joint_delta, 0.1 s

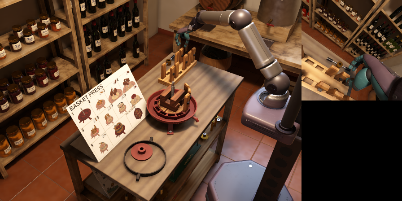R joints 5 45 -26 70 50 41 -52, 701 -171 166, 0 0 -100, 100 4 0, 29, tips 15 25 124, 24 69 125, 7 69 125, -10 40 66, -21 39 59. Torso joints 696. Base. Camera -141 1279 1119, 46 -61 -65, -80 -60 0

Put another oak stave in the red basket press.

R493509491509517485496501t500500500i500500500m500500500r500500500l500500500 B500500500
